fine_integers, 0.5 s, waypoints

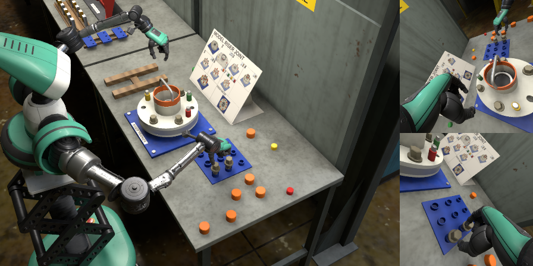R 588 -313 935, 0 -1 -100, 86 52 0, 22, tips 15 21 124, 16 73 126, 7 43 74, -10 41 66, -21 40 59. L 589 203 1116, 0 0 -100, -69 72 1, 22, tips 15 -21 124, 15 -73 125, 6 -43 74, -10 -40 66, -21 -39 60. Base. Camera -23 -1310 2220, 34 63 -70, 88 -48 -1
58833,-31283,93545,15403,27327,-102,2226,1482,2090,12422,1555,7308,12558,659,4325,7401,-959,4067,6580,-2100,3957,5938,58870,20289,111571,11745,-29107,-78,2208,1537,-2104,12429,1520,-7290,12524,637,-4336,7421,-988,-4047,6588,-2146,-3880,5960,0,0,0

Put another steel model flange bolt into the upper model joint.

58586,-30983,89538,15416,27309,-111,2207,1484,2098,12411,1572,7355,12482,658,4318,7403,-962,4070,6597,-2166,3958,5880,58873,20267,111580,11754,-29095,-90,2208,1604,-2088,12406,1503,-7222,12545,634,-4365,7407,-989,-4044,6542,-2124,-3875,5966,1,1,-1
